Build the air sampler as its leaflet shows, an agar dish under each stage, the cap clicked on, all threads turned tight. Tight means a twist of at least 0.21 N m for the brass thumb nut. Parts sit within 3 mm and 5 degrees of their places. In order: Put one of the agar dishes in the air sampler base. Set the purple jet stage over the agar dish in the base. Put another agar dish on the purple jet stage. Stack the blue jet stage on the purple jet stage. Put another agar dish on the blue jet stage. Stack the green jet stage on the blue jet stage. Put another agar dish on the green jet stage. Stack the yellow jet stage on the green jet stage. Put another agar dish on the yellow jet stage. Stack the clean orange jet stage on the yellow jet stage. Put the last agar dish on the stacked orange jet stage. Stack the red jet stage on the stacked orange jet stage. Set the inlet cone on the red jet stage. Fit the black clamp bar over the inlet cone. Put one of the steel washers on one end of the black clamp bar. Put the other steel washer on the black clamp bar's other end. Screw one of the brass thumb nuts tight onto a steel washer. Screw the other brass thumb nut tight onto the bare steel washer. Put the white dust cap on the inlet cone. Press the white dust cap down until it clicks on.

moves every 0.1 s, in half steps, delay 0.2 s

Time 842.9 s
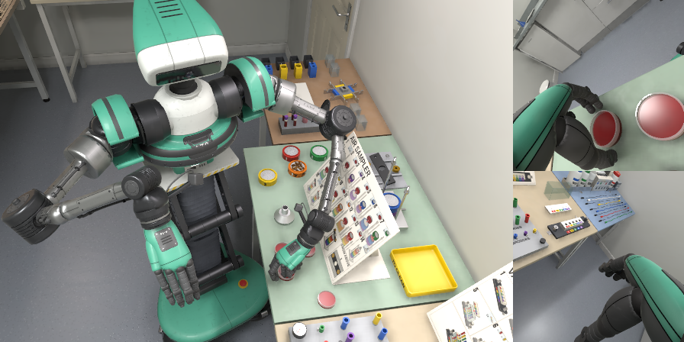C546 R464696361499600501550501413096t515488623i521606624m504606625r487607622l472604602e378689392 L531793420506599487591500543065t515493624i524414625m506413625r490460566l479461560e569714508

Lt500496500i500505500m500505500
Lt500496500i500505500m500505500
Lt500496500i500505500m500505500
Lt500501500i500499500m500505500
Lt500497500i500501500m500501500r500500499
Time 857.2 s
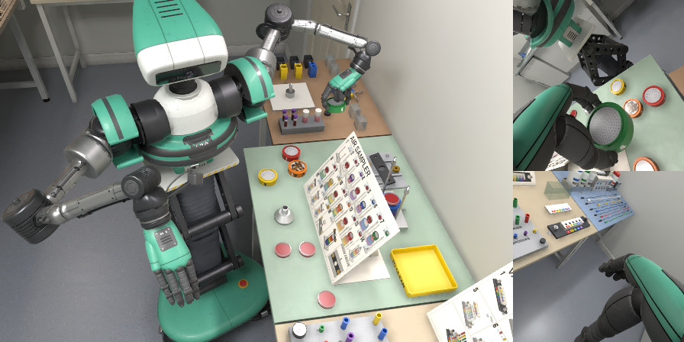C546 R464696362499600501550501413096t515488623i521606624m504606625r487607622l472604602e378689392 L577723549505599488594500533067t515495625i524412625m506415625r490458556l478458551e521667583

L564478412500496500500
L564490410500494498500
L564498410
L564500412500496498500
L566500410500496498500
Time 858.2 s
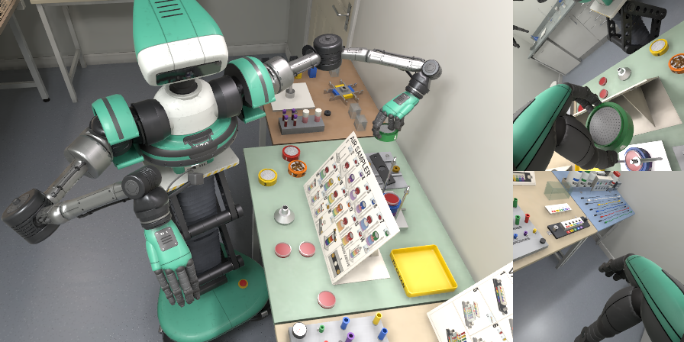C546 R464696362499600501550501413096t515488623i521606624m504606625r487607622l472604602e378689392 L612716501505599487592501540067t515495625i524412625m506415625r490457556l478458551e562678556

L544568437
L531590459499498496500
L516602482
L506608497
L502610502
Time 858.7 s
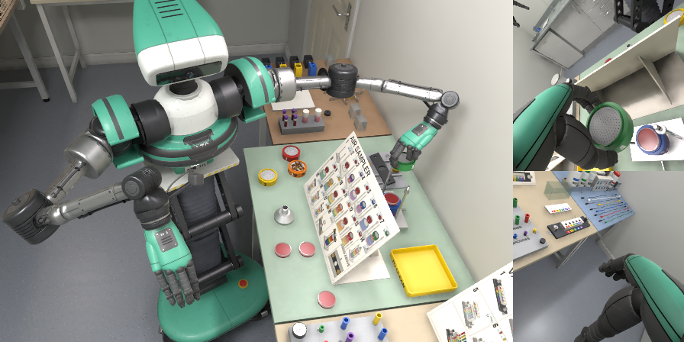C546 R465697361499600501550501413096t515488623i521606624m504606625r487607622l472604602e378689392 L624733485505599487591501542067t515495625i524412625m506415625r490457556l478458551e572690535

L500604502
L500596500
L500580502
L500560500
L500534500
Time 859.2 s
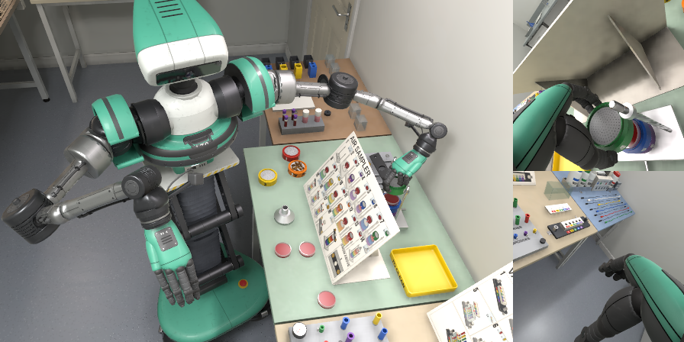C546 R464696361499600501550501413096t515488623i521606624m504606625r487607622l472604602e378689392 L624761484506599487591500542067t515495625i524412625m506415625r490457556l478458551e572698532

L500512500
hold
L498498500
hold
hold
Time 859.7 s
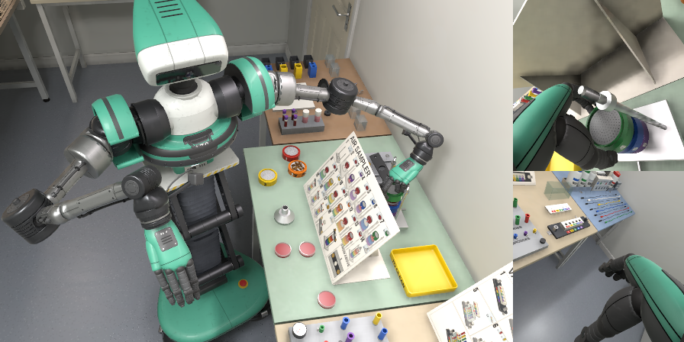C546 R464696362499600501550501413096t515488623i521606624m504606625r487607622l472604602e378689392 L624768484506599487591500542067t515495625i524412625m506415625r490457556l478458551e572702529

L499504496
L501510490
L501512490
L499512494
L500520498e501500490
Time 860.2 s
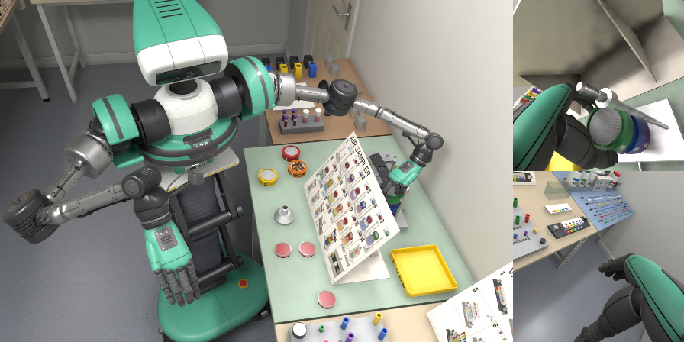C546 R464696362499600501550501413096t515488623i521606624m504606625r487607622l472604602e378689392 L624769483506599487591500542067t515495625i524412625m506415625r490457556l478458551e572703528

L500528500
L500522500
L498514500
L498508500
hold
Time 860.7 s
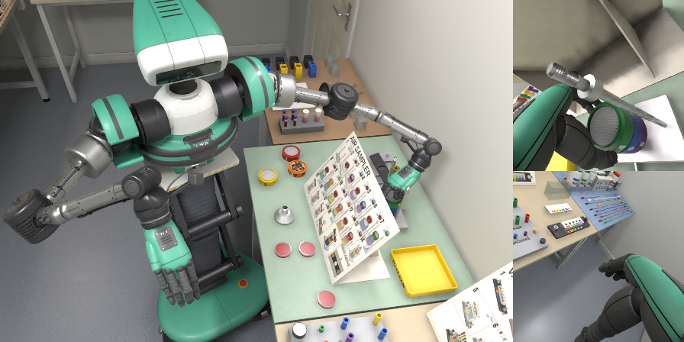C546 R464696362499600501550501413096t515488623i521606624m504606625r487607622l472604602e378689392 L624774483506599487591500542067t515495625i524412625m506415625r490457556l478458551e572704525

hold
Lt501490500i500505500m500503500
Lt501497500i500502500m500501500
L500500500t500501500i500499500m500499500
L500496500t500501500i500498500
L500476500t500501500i500498500m500498500
L498450500t500502500i500497500m500497500
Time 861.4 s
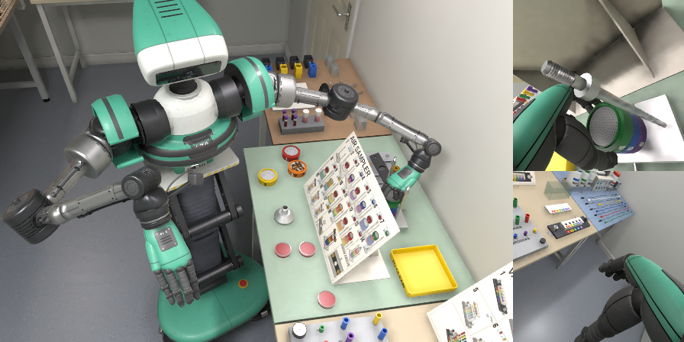C546 R464697361499600501550501413096t515488623i521606624m504606625r487607622l472604602e378689392 L624775483506599487591500542069t514497624i524411625m506414625r490457556l478458551e572704524

L498424500t500505500i500495500m500492500r500501501l500501501
L498408500t500504500m500492500r500501502l501502503
L500396500t501502500r500502506l501502505
L500392500r500501504l500501503
L502396500l500500502
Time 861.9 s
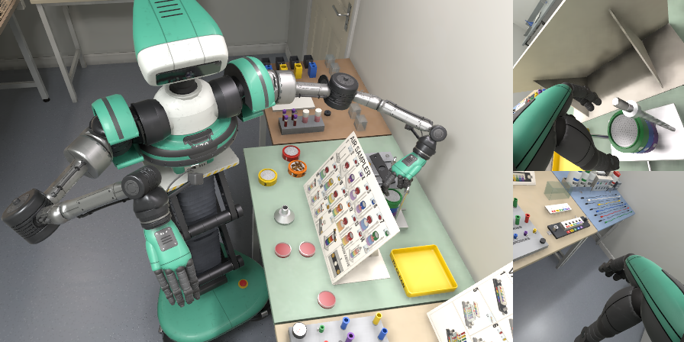C546 R464696362499600501550501413096t515488623i521606624m504606625r487607622l472604602e378689392 L624757483507599487591499542081t514501624i524405625m506406625r490458558l479460553e572698530

L502414500r500500502l500500502
L500464500
L498512500r500500502
L500524500r500500502l500500502
Lr500500502
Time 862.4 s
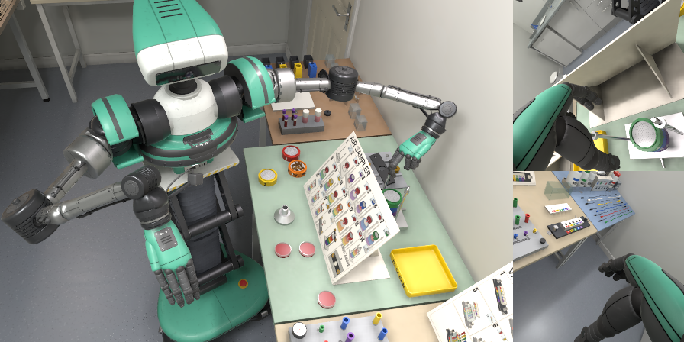C546 R464696361499600501550501413096t515488623i521606624m504606625r487607622l472604602e378688392 L624738483507599487591500542081t515501624i524405625m506405625r490459563l478461557e572692533

Lr500500502
Ll501500501
L498496498t500497500i500503500m500503500r500501501
L498476500t500495500i500505500m500506500
L500454500t500495500i500505500
L493432497t500495500i500505500m500505500
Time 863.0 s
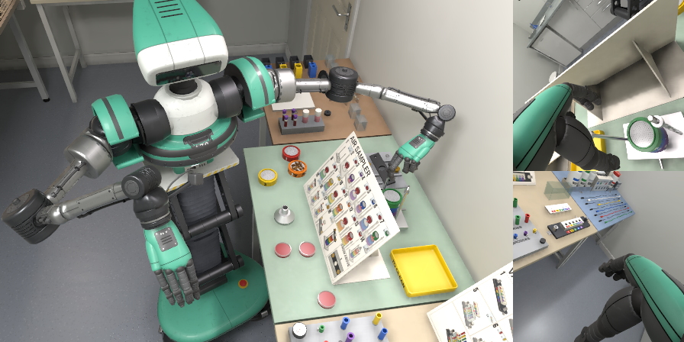C546 R464696362499600501550501413096t515488623i521606624m504606625r487607622l472604602e378689392 L624740483506599487591500542080t515501624i524406625m506406625r490459566l479461559e572693533

L482416490t500496500i500502500m500502500
L459416484t500498500i500502500
L436428475t500497500i500502500m500502500
L417456468500502502500t499500500i500501500m500501500
L406480461500504502500
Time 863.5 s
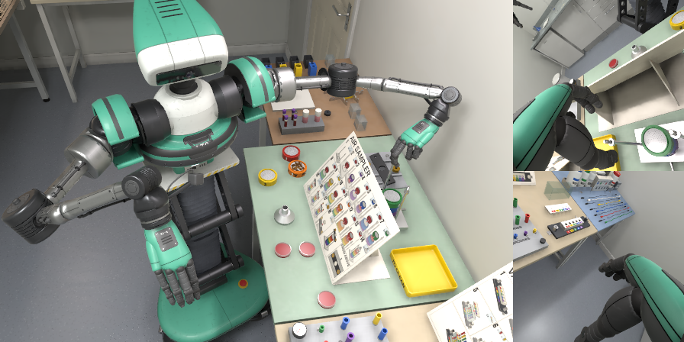C546 R465696361499600501550501413096t515488623i521606624m504606625r487607622l472604602e378689392 L620722481507599487591499542067t515494624i524412625m506412625r490460566l479461559e572689535

L399498458t500501500
L397506458498502502500
L397510458498502502500
L399512458498502502500
L399518458498504502500
